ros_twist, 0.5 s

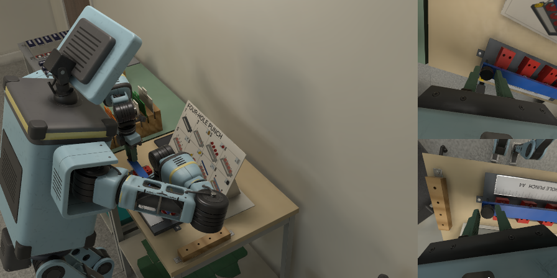R 301 -161 107, 0 -1 -100, -34 94 -1, 34. L 306 162 107, 0 0 -100, 13 -99 0, 34. Base. Camera -164 -1276 1280, 40 69 -60, 85 -52 -4

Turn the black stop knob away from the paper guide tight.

right_twist: {linear: {x: 0.000, y: 0.000, z: -0.001}, angular: {x: 0.01, y: 0.02, z: 2.06}}
right_gripper: {position: 0.034}
left_twist: {linear: {x: 0.000, y: 0.001, z: 0.000}, angular: {x: 0.01, y: -0.01, z: 2.06}}
left_gripper: {position: 0.034}
cmd_vel: {linear: {x: 0.000, y: 0.000}, angular: {z: 0.000}}
